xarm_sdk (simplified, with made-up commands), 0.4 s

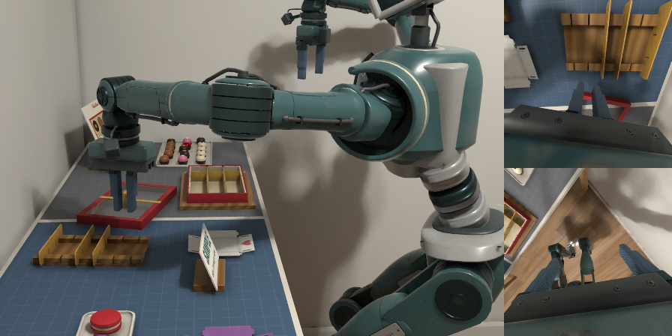R 352 -222 249, 0 0 -100, 0 -100 0, 110. L 450 433 69, 0 0 -100, 96 27 0, 16. Base. Camera -235 1248 467, 44 -85 -30, -89 -46 2
right.set_servo_cartesian([351.9, -222.3, 248.9, -180.0, 0.0, 0.0])
right.set_gripper_position(850)
left.set_servo_cartesian([450.1, 433.0, 69.5, -179.8, 0.2, 105.7])
left.set_gripper_position(125)
base.move(0.0, 0.0, 0.0)

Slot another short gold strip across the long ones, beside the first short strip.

right.set_servo_cartesian([352.0, -222.3, 248.8, -180.0, 0.0, 0.0])
left.set_servo_cartesian([446.0, 501.6, 63.9, -179.8, -0.1, 117.2])
base.move(-0.1, 0.0, 0.0)
